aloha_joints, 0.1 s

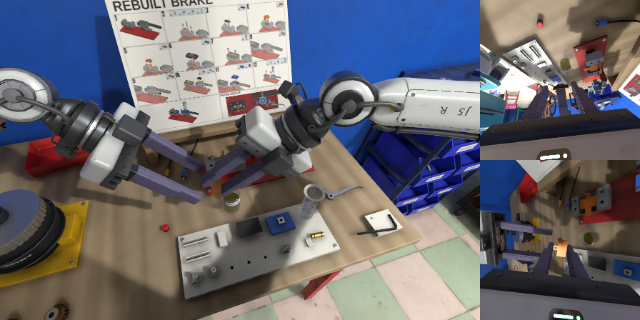R joints 92 39 -96 113 -73 43 -115, 400 44 133, -2 70 -71, 2 -71 -70, 34. L joints 89 62 -91 119 -63 52 -41, 399 83 145, 2 -71 -71, 100 3 0, 60. Torso joints 333. Base. Head 0 48. Camera 149 0 480, 67 0 -74, 0 -100 0
[1.554, 1.084, -1.581, 2.078, -1.106, 0.905, -0.723, 0.47, 1.601, 0.673, -1.671, 1.971, -1.278, 0.757, -2.010, 0.27, 0.333, 0.000, 0.000, 0.000, 0.000, 0.836]

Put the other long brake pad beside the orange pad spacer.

[1.608, 1.125, -1.542, 2.060, -1.069, 1.024, -0.773, 0.47, 1.663, 0.655, -1.678, 1.918, -1.223, 0.830, -1.935, 0.00, 0.332, 0.000, 0.000, 0.000, -0.001, 0.836]
